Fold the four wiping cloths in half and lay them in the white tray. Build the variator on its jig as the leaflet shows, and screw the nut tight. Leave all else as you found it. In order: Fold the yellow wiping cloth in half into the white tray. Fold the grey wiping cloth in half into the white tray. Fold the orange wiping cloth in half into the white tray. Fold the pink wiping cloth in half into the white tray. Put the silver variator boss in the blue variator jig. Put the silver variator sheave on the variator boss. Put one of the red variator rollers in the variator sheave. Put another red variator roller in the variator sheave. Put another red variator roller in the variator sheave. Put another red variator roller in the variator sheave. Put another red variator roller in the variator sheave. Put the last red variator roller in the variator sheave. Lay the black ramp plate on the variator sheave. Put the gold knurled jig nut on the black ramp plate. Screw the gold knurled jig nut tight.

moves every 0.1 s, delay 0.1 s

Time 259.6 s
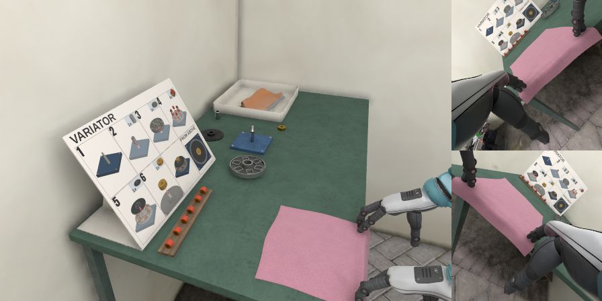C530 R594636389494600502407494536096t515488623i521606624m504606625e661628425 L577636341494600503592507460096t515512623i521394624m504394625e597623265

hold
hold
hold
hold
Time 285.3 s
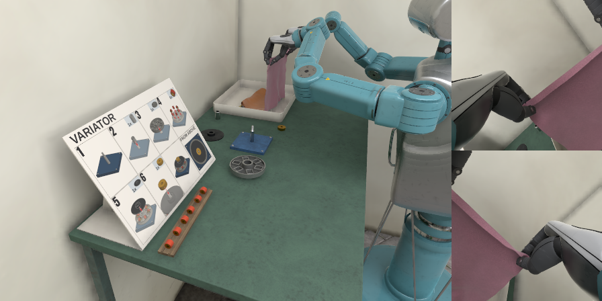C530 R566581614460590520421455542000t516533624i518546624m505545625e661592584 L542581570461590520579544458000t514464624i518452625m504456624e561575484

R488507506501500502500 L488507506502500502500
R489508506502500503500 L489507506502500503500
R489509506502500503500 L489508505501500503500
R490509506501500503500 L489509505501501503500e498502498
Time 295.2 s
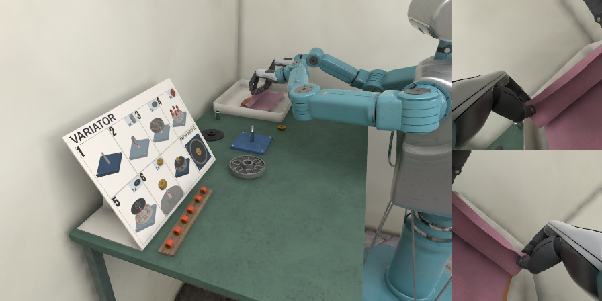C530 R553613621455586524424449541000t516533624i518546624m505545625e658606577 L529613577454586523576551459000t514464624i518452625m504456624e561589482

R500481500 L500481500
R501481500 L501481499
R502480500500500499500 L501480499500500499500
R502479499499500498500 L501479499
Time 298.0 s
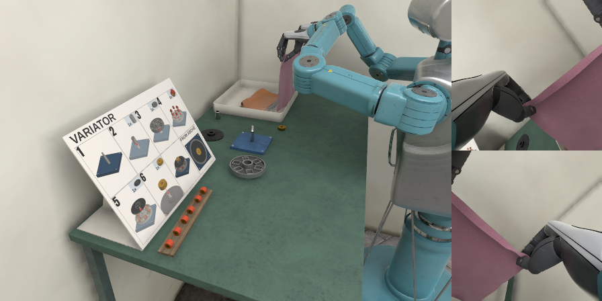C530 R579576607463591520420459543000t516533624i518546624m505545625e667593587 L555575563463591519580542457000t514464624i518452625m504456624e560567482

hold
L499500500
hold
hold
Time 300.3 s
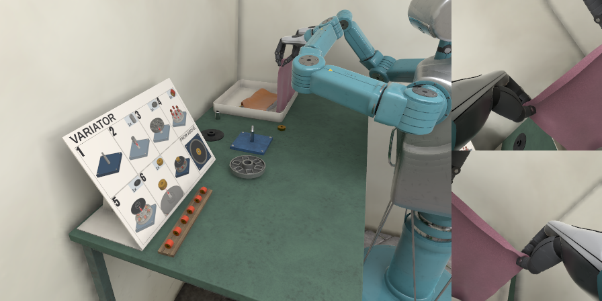C530 R576581609463591519420458543000t516533624i518546624m505545625e668595586 L552581564464591519580541457000t514464624i518452625m504456624e559567481

R487506507501500502500 L486506506
R488506506501500502500 L487506506501500501500
R488506506501500502500 L488506506501500502500
R488506506501500502500 L488506506501500503500
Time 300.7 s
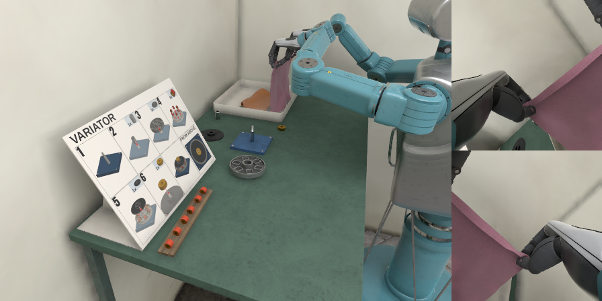C530 R571583612461590520421456542000t516533624i518546624m505545625e665596585 L547583567462590520580543458000t514464624i518452625m504456624e558569481

R489506506501500502500 L488506506
R489506507501500503500 L488507506501500502500
R489507507502500503500 L489507506502500503500
R489508506502500503500 L489508506502500503500
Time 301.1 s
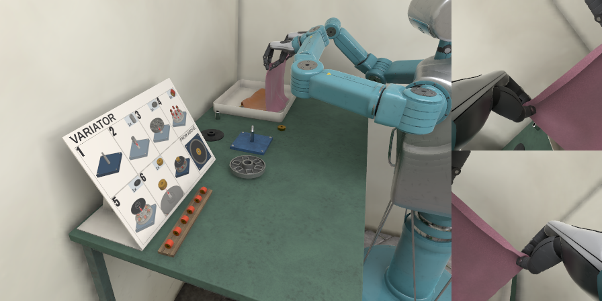C530 R565586614458588521422453541000t516533624i518546624m505545625e663597583 L542586570459588521578547458000t514464624i518452625m504456624e558570481

R489508505502500503500 L489508505501501503500
R489508505502500503500 L489509505501501503500
R490509505501500503500 L489510505502500503500e499503499
R491510506501500503500 L490510505502500503500
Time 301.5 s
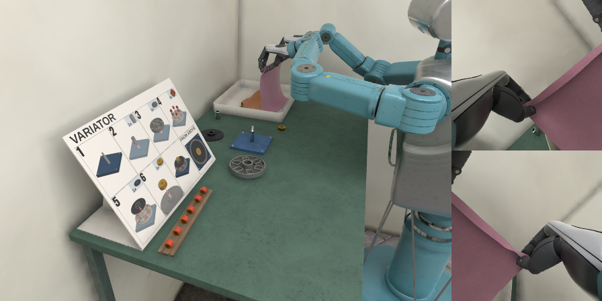C530 R561589617454586524424448540000t516533624i518546624m505545625e661599582 L537589572455586523576551459000t514464624i518452625m504456624e558573481

R491511506502500503500 L491509505502500503500
R491511505502500503500 L491511504502500503500
R491511504502500503500 L491512504501500503500
R492511504501500503500 L491512504501500503500
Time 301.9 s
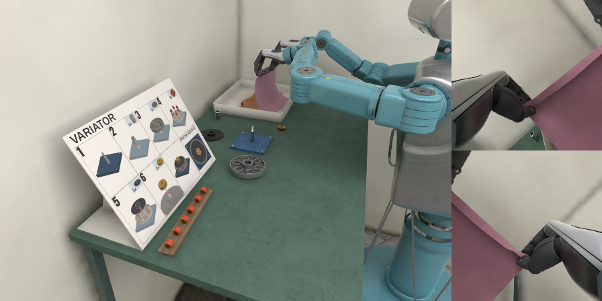C530 R556594619451583525427444539000t516533624i518546624m505545625e660601580 L533594575451583526573555461000t514464624i518453625m504456624e558575481

R493512504501501503500 L492512504502500503500
R493513505502501503500 L493512504502500503500
R493513504502500503500 L493513503501500503500
R493513504 L493513503501500502500
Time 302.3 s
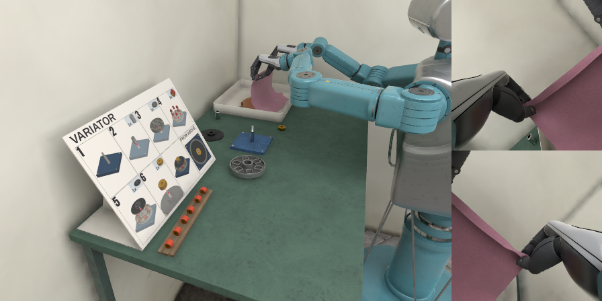C530 R553599621447580528429441538000t516533624i518546624m505545625e659603579 L529599577448581527571559462000t514464624i518453625m504456624e559578481

R493513503501500502500 L493513503501500502500
R494513503 L493513503
R494514504 L493513503501500501500
R494513504501500501500 L494513503
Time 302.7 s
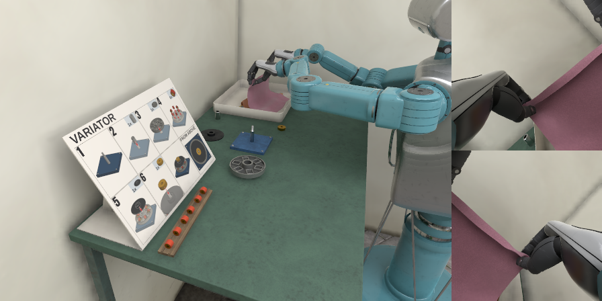C530 R550604623446579529431439537000t516533624i518546624m505545624e658605577 L526604578446579528570561462000t514464624i518453625m504456624e560582482

R495513502 L495514502
R498514502 L497514501
R501514500499500499500 L501514500500501499500
R504513498498500497500 L504513498499500498500
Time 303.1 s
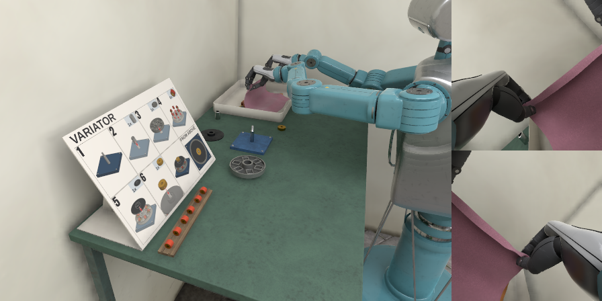C530 R549610624445578529431438537000t516533624i518546624m505545624e656607575 L525610579446579529570561463000t514464624i518453624m504456624e561585483

R507511497498500496500 L506511496498500497500
R509509496498500496500 L509509496498500496500
R510508495498500496500e509502505 L510508495497500495500
R511507495498500495500e510502505 L511507494497500495500
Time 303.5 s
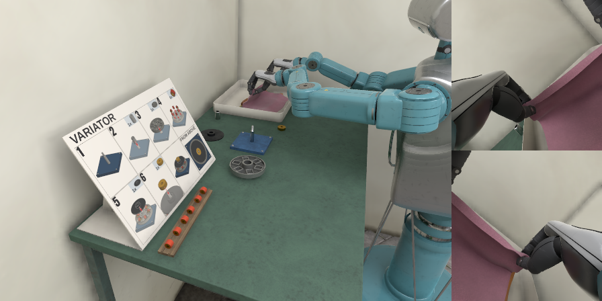C530 R552615622449582527428443539000t516533624i518546624m505545624e658609575 L528615577450582526573557461000t514464624i518453625m504456624e561587482

R512507495497500495500 L511507494498500495500
R511507494497500495500 L511507493498500495500
R511506494497500495500 L511506494497500495500
R512506494498500495500 L511506494497500495500
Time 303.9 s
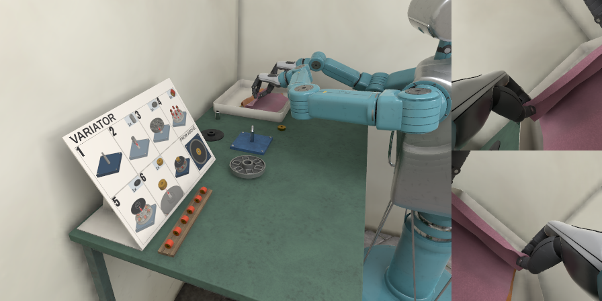C530 R557618619455586523424449541000t516533624i518546624m505545624e662610577 L533618575456587524576550459000t514464624i518453625m504456624e560588481

R511507495498500495500 L511507495497500496500
R510508496498500496500 L510508495498500496500
R508508497498500496500 L508509496498500496500
R507509497498500497500 L506509496498500497500
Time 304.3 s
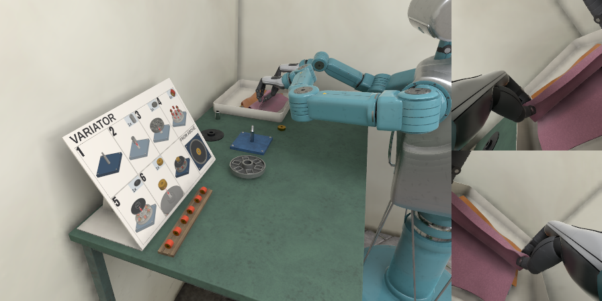C530 R561621617461590521421456543000t516533624i518546624m505545624e665612578 L538621572461590520579544457000t514464624i518453625m504456624e559590480

R504507497 L504507497499500498500
R503505499499499499500 L502505498
R501502500
R501501500500500499500
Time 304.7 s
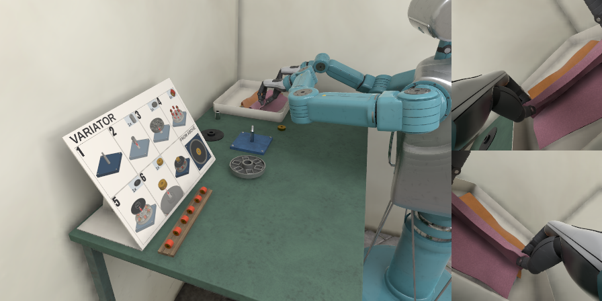C530 R563624616463591519420458543000t516533624i518546624m505545624e667613578 L539624571464591519580541457000t514464624i518453625m504456624e559591479

R500500500 L500500500
hold
hold
R499498501 L499498500
R498496501500500501500 L498496501
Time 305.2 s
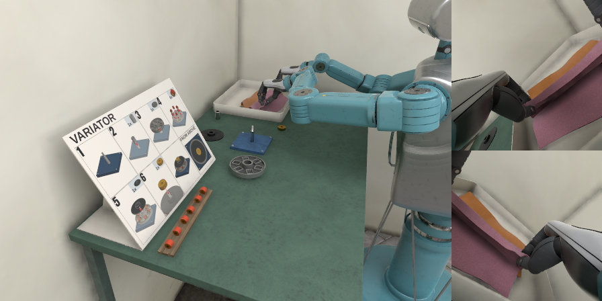C530 R563624616463591519420459543000t516533624i518546624m505545624e667613578 L539624571464591519580541457000t514464624i518453625m504456624e559591479

R497493502501500502500 L497493502500500501500
R495491503501500503500 L496490502501500502500
R494488503502500503500 L494488503502500503500
R493488503502500503500 L492488503502500504500e499492501
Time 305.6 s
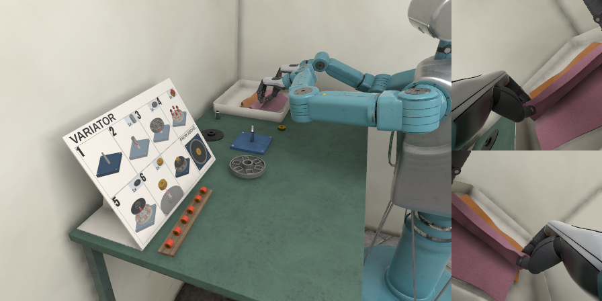C530 R562621617461590520421456543000t516533624i518546624m505545624e666612578 L538621572462591520580542457000t514464624i518453625m504456624e559590480

R492488504502500503500 L492489504501500504500
R491489505502500504500 L492489504501500504500
R491489505502500504500 L491489504502500504500
R491489505502500504500 L490489505502500504500
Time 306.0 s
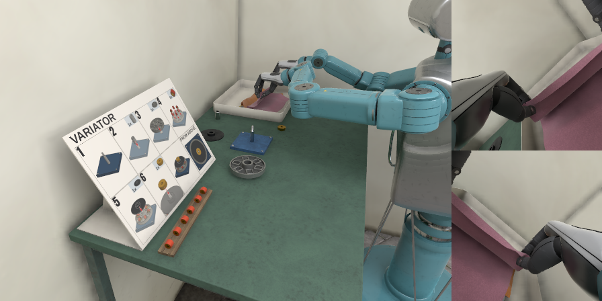C530 R558616618457587523423451541000t516533624i518546624m505545624e663609578 L535616574457588522577548458000t514464624i518453625m504456624e560587481

R490488505502500505500 L490489505502500504500
R489490506502500505500 L489490505503500505500
R489492506503500505500 L489492505503501505500
R489494506503500505500 L488494506503501505500
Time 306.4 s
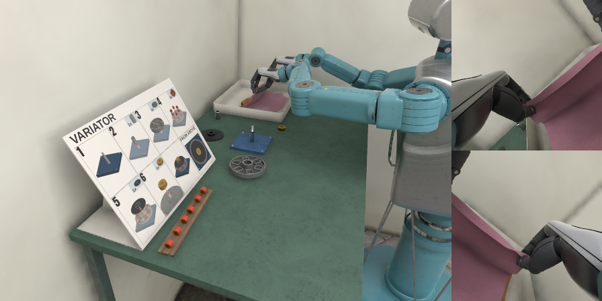C530 R554611621451584525426445540000t516533624i518546624m505545624e660607577 L530611576452584525574554460000t514464624i518453625m504456624e560586481

R488499506503501506500 L488498506503500506500
R488504507503501506500 L488503506503500507500
R490508505503500506500 L490508505503500506500
R493510504503500505500 L493511504503500504500
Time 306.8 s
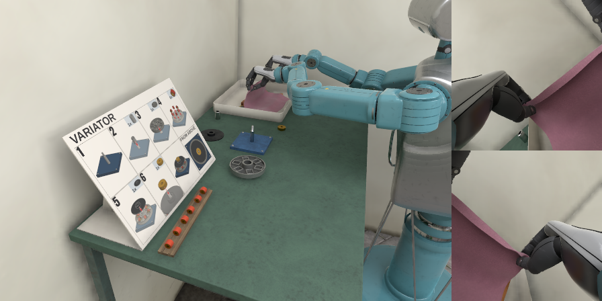C530 R548610623445578529431438538000t516533624i518546624m505545624e656607575 L525610579445579528569562462000t514464624i518453625m504456624e561586482

R496514502502500503500 L496514502502500503500
R499516501501500502500 L498516500501500502500
R501516500 L500516499e501505500
R503515499500500500500 L503515499
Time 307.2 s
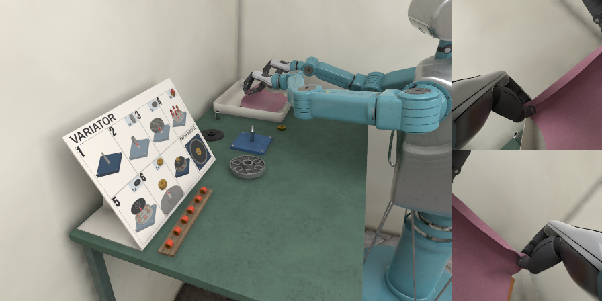C530 R546616625441574531435433535000t516533624i518546624m505545624e656609573 L522616580441575530566566464000t514464624i518453624m504456624e563590483

R506513497499500498500 L506513497499500499500
R509511496499500497500 L509512495498500497500
R511509495498500496500 L510508494498500496500
R512506494498500495500 L512506494498500495500
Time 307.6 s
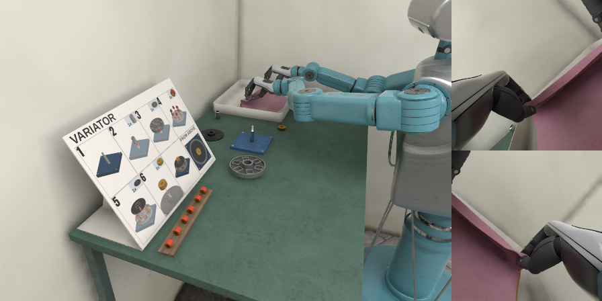C530 R548622623442576530433435536000t516533624i518546624m505545624e658613573 L525622579443576530567565464000t514464624i518453624m504456624e563592483

R513504494497500495500 L512504493497500495500
R513503494497500494500 L513503493497500494500
R513503493497500494500 L513503493497500494500
R513503493497500494500 L512503493497500494500
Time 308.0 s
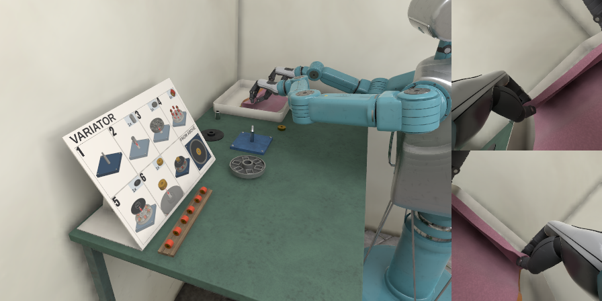C530 R554624621448581527429441539000t516533624i518546624m505545624e662615574 L530624576449582527572558461000t514464624i518453624m504456624e561593481

R513503494497500494500 L512503493497500494500
R512503494497500494500 L512503494497500494500
R512503494497500495500 L512502494497500495500e498497499
R510502495497500496500 L510502495497500496500
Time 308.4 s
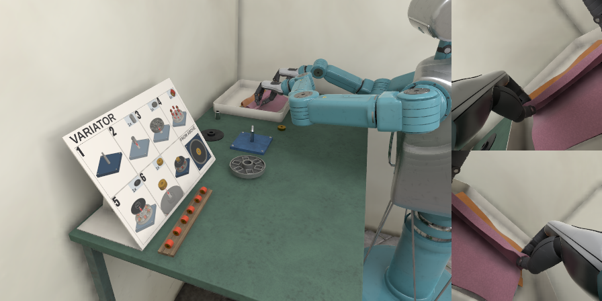C530 R560625617455586524424449541000t516533624i518546624m505545624e666616575 L536625573456587523576550459000t514464624i518453625m504456624e560593479

R507501496498500496500 L507501496498500497500
R505501498 L505501497499500497500
hold
R501500500
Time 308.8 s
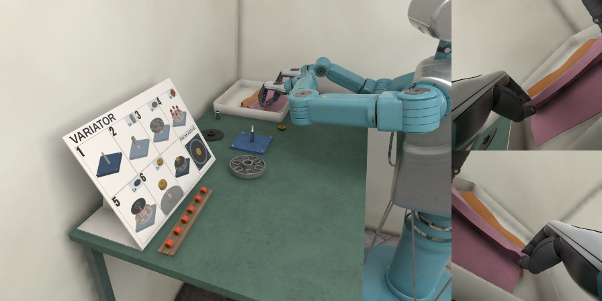C530 R563626615460589521422454543000t516533624i518546624m505545624e668616576 L540626571460589521579545457000t514464624i518453625m504456624e559593479

L500501500
hold
L500500500
hold
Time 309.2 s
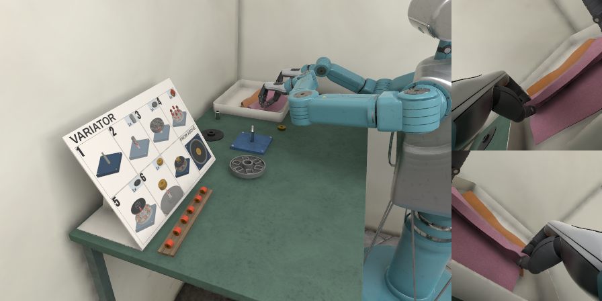C530 R563626615460589521422455543000t516533624i518546624m505545624e668616576 L540626571461590521579544457000t514464624i518453625m504456624e559593479

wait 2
R500501500t500512496i502493497m500499499 Lt502489497i501509497m500500499
R501501500t500504498i502503500m499509500 L500501500t501497499i502498500m500490501
R501502500t499497500i502516502m500513500 L501502499t501506501i502484502m500484501
Rt499495501i501519502m500518501 L501502499t501508501i501485501m500480502
R500502499t499494501i501520501m500515501 L500502500t501509500i501485499m500485500
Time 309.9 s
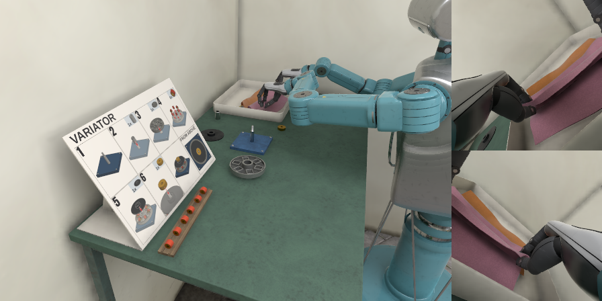C530 R564626615460589521422454543002t516533623i520549625m504551624e668617576 L540627571461590520579544457001t514465624i520450626m504448625e559593479

Ri501510500 Lt500505500i501490499
L501501500i501494500
R501501500499499499500i500500499 Li500498500
R502502499 L501502500
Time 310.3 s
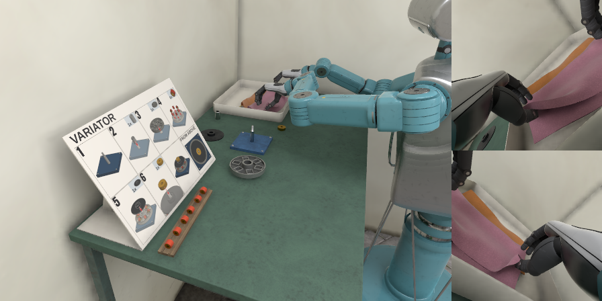C530 R564627615460589521422454543024t515527624i521567626m504566625e668617576 L540627571461590521579544457024t515473624i521434625m504434625e560593479

R503503499 L501503500
R504500498499500499500e504498504 L503500498499500499500
R505495497499500498500 L505495497
R507491497 L507491496
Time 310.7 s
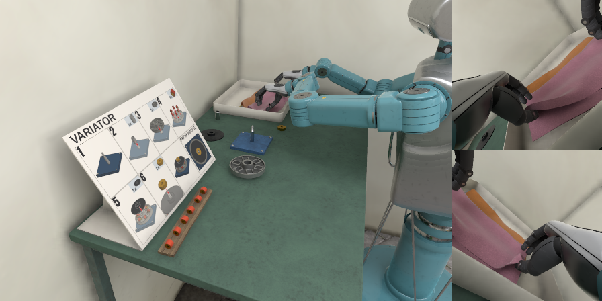C530 R565628615461590520421456542024t515527624i521566625m504566625e670617576 L541628570461590520579544457024t515473624i521434625m504433625e560594479

R508490496 L508490496
R507489496 L508489496500500499500
R506488497 L507488497
R505487498499500499500 L506487497499500499500
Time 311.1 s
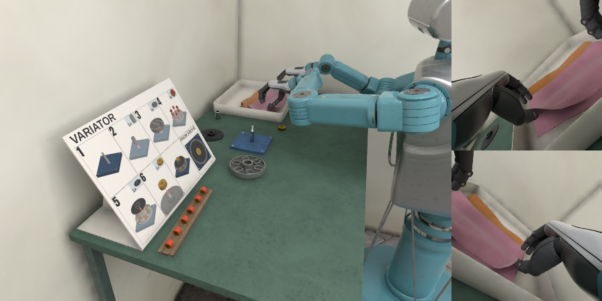C530 R568624613462590520420457543024t515527624i521566625m504566625e672616578 L544624569462590520579543457024t515473624i521434625m504433625e559592478

R504486498499500498500 L505487498498500498500
R504486497499500497500 L505487498498500497500e499489502
R505487497499500497500 L505487497
R506488497498500498500 L506488497499500498500
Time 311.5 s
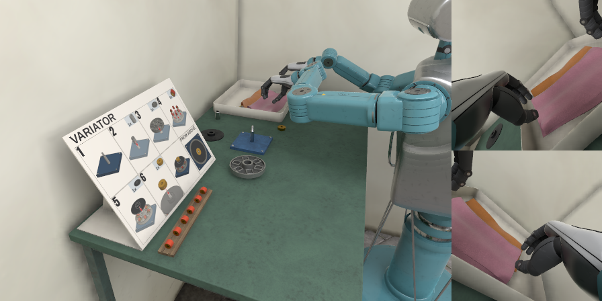C530 R570618612464592519419460543024t515527624i521566625m504566625e672613580 L546618567464592518581540456024t515473624i521434625m504433625e558589479

R507489497498500498500 L507489497499500497500
R508489497499500497500 L507489496498500497500
R508490496499500497500 L508489496498500497500
R508490495498500497500 L509490496498500497500
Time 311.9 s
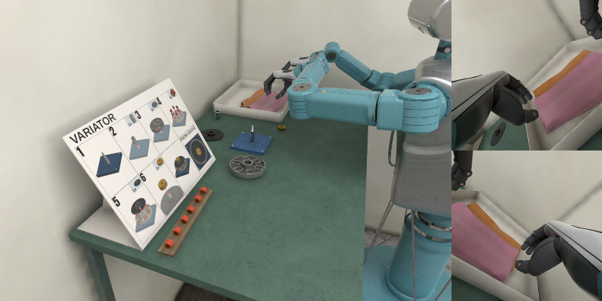C530 R573613610468593517418464544024t515527624i521566625m504566625e672611581 L549613566468593516582536456024t515473624i521434625m504433625e558586479

R509491495498500496500 L509491496498500497500
R509492496498500496500 L508492495499500497500
R508493496 L507493496499499497500
R506495497499500498500 L506495497499499498500
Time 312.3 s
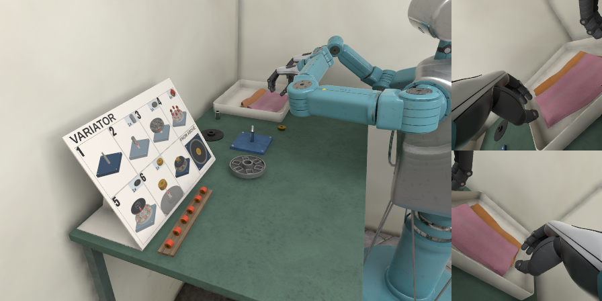C530 R577609608472595514416469545024t515527624i521566625m504566625e672608583 L553609564472595514583532455024t515473624i521434625m504433625e558585479

R505497498499500498500 L505497498499500498500
hold
hold
hold
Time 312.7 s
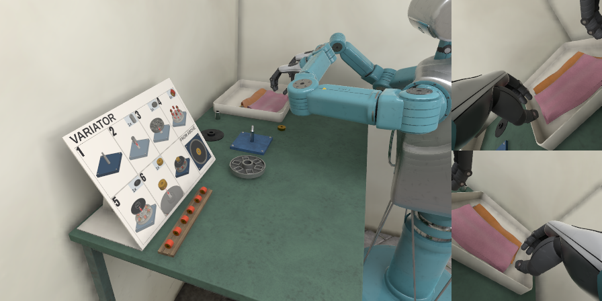C530 R579608607474596513416471545024t515527624i521566625m504566625e673608583 L555608563475596513584529455024t515473624i521434625m504433625e558584480

R504497496 L495499500499501500500t500506500i500493500m500494500
R508493492 L489498499499502499500t500510500i500490500m500490500
R513489487501501501500 L482496497499503498500t500509500
R517486483 L477495497499504497500
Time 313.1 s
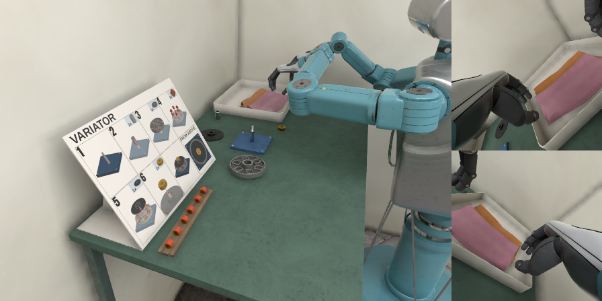C530 R581606605474596513416471545024t515527624i521566625m504566625e674608583 L553607563475596513584528453034t515478624i521429625m504429625e557584479

R520483480501502501500 L472494496498505496500
R522482478 L468494494498506496500e488492484
R521483477500502501500 L466495493498506496500
R520485478501502501500 L466496492498506495500
